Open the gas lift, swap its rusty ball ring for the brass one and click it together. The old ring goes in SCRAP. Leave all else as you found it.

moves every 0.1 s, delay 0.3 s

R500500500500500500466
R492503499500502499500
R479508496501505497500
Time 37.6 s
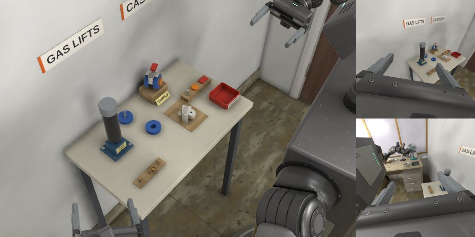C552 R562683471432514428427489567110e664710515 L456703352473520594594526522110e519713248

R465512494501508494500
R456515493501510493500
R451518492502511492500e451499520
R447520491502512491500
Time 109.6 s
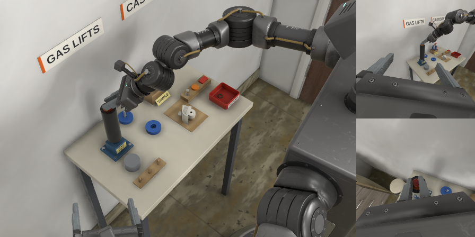C552 R441735452422562508510500599017e543691489 L456703352473520594594526522110e519713248

hold
hold
R500512500
R500507500
R500502500
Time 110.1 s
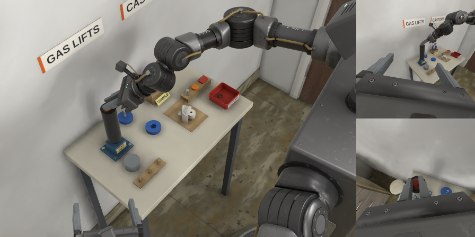C552 R441736452422562508510500599017e544691489 L456703352473520594594526522110e519713248

R500499500
R500498500
hold
hold
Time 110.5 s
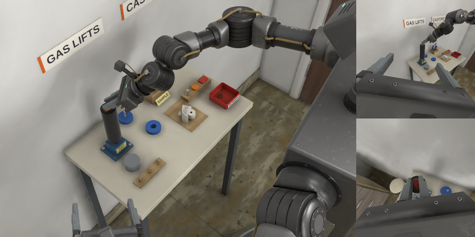C552 R441736452423564507510500600017e543690489 L456703352473520594594526522110e519713248

R500498500500500500514
hold
hold
hold
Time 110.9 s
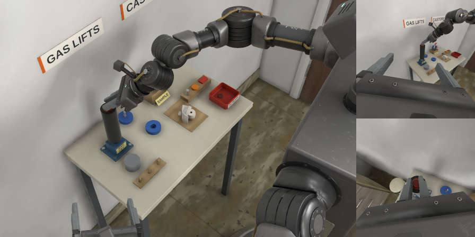C552 R441735452424564507510500600021e543690489 L456703352473520594594526522110e519713248

R506498499500500500540
R516493496500500499540
R525500491500501499531
R529517485500502498500
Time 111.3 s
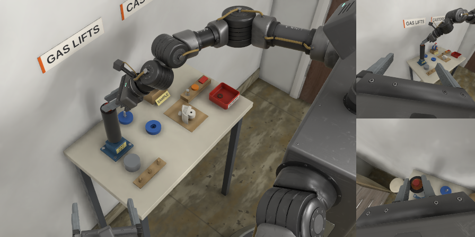C552 R442735452424564507510500600045e543689489 L456703352473520594594526522110e519713248

R528536480500502497500
R524544478500502497500
R521546478499502497500
R522548478499502497500
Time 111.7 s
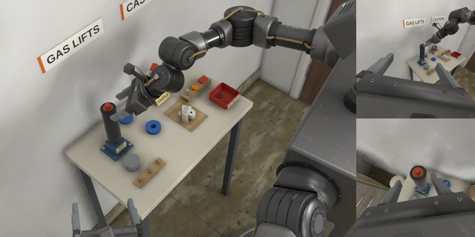C552 R452740447425566509511500599076e545694490 L456703352473520594594526522110e519713248

R521547479499503497500
R520549480
R513549483500502498500
R504550488
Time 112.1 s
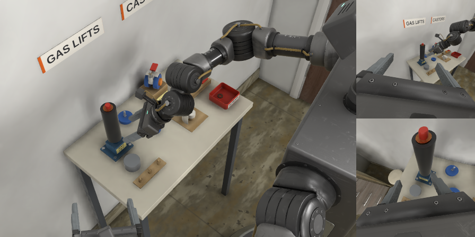C552 R460758439428569510514500599076e546705486 L456703352473520594594526522110e519713248

R495545493500501499500
R491536498
R491522501
R495510502
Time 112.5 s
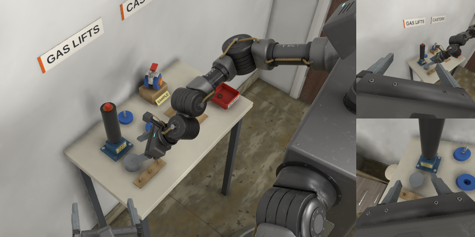C552 R462777434430570512517500599076e546713481 L456703352473520594594526522110e519713248

hold
hold
R497506500
R493512501
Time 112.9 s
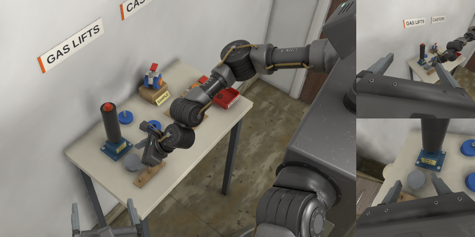C552 R460782434430570512517500599076e546714478 L456703352473520594594526522110e519713248

R491517501
R491517502
R492517502
R493514501
R496509501
